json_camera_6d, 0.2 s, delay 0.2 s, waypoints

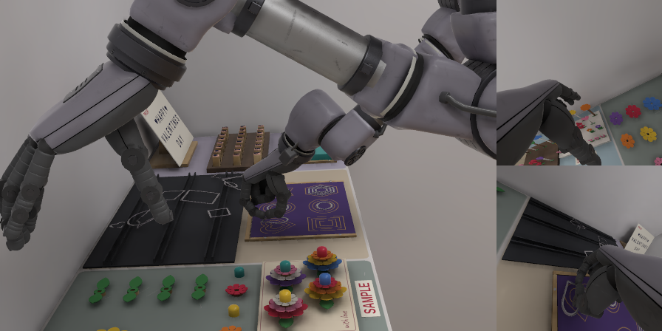R 32 96 1290, 6 95 30, -82 -12 56, 0, tips 15 40 108, 21 52 110, 5 43 65, -12 41 58, -27 39 52. L -134 45 616, 7 95 30, 99 -10 10, 96, tips 15 12 123, 26 -105 124, 5 -106 125, -16 -106 122, -40 -102 103. Base. Camera 500, -7 -95 -30
{"right": {"position": [0.032, 0.096, 1.290], "rotation": [-0.568, 0.282, -0.773, -0.820, -0.122, 0.559], "gripper": 0.000, "thumb": [0.015, 0.040, 0.108], "index": [0.021, 0.052, 0.110], "middle": [0.005, 0.043, 0.065], "ring": [-0.012, 0.041, 0.058], "little": [-0.027, 0.039, 0.052]}, "left": {"position": [-0.134, 0.045, 0.616], "rotation": [-0.120, -0.289, 0.950, 0.990, -0.099, 0.095], "gripper": 0.096, "thumb": [0.015, 0.012, 0.123], "index": [0.026, -0.105, 0.124], "middle": [0.005, -0.106, 0.125], "ring": [-0.016, -0.106, 0.122], "little": [-0.040, -0.102, 0.103]}, "base": [0.000, 0.000, 0.000]}

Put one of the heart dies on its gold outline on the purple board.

{"right": {"position": [0.035, 0.083, 1.288], "rotation": [-0.092, 0.305, -0.948, -0.994, 0.033, 0.107], "gripper": 0.000, "thumb": [0.016, 0.043, 0.106], "index": [0.021, 0.049, 0.107], "middle": [0.005, 0.043, 0.065], "ring": [-0.011, 0.041, 0.058], "little": [-0.027, 0.039, 0.053]}, "left": {"position": [-0.134, 0.044, 0.616], "rotation": [-0.121, -0.289, 0.950, 0.990, -0.099, 0.096], "gripper": 0.096, "thumb": [0.015, 0.012, 0.123], "index": [0.026, -0.105, 0.124], "middle": [0.005, -0.106, 0.125], "ring": [-0.016, -0.106, 0.122], "little": [-0.040, -0.102, 0.103]}, "base": [0.000, 0.000, 0.000]}
